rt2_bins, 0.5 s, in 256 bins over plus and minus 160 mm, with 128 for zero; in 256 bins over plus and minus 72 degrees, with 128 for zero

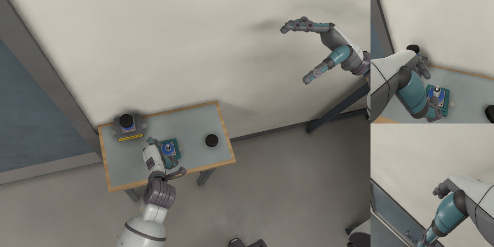R 569 -239 610, 16 99 -5, 96 -15 23, 119, tips 21 -14 152, 30 130 154, 6 130 155. L 616 120 96, 18 -53 -83, -96 -27 -3, 32, tips 24 -22 136, 24 -94 137, 9 -54 93. Camera 341 266 1284, 27 -21 -94, -48 -88 6

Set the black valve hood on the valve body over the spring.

0 128 128 128 128 128 128 0 128 128 128 128 128 128 128 128 128 112 72 142 155 134 111 187 128 128 128 128 128 128 128 128 128
